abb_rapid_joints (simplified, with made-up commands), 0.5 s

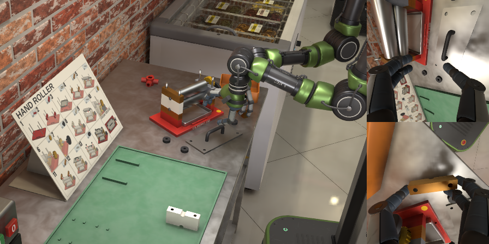R joints -27 -3 94 -40 -87 -95, 445 -114 875, 0 1 -100, -53 85 0, 75, tips 0 -43 145, 12 59 146, -12 39 146. L joints -11 3 103 -2 -108 -29, 531 96 963, 47 -38 -80, -62 50 -60, 62, tips 0 40 145, 12 -39 147, -12 -39 146. Torso joints 762. Base. Camera 531 1581 1859, 6 -84 -54, -99 -11 7
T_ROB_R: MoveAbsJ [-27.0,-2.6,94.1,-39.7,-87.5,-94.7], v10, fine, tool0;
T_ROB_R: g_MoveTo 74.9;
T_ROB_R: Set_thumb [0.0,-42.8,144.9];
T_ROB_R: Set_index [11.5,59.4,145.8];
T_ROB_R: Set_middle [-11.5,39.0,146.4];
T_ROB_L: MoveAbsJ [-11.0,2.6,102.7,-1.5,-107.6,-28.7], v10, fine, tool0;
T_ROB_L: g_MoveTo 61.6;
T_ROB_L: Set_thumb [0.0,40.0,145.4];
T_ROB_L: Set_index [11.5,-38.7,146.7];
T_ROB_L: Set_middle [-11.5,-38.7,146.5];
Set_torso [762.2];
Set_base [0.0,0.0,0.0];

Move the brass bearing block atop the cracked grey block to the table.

T_ROB_R: MoveAbsJ [-26.7,-2.2,91.8,-40.0,-86.3,-92.6], v30, fine, tool0;
T_ROB_R: g_MoveTo 76.6;
T_ROB_R: Set_thumb [0.0,-44.6,145.0];
T_ROB_R: Set_index [11.5,61.2,145.8];
T_ROB_R: Set_middle [-11.5,40.6,146.4];
T_ROB_L: g_MoveTo 61.9;
T_ROB_L: Set_thumb [0.0,40.1,145.4];
T_ROB_L: Set_index [11.5,-38.6,146.6];
T_ROB_L: Set_middle [-11.5,-38.5,146.4];
Set_base [-0.2,0.0,0.0];
